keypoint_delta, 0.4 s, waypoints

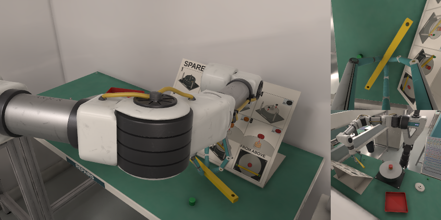R 127 579 629, -1 100 0, 86 1 52, 18, tips 0 -19 199, 10 8 198, -11 8 198. Base. Camera 627, 0 51 86, 100 0 0

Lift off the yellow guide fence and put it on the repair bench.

R525536486513500509491500491t500503500i499497499m502498499 B499500500
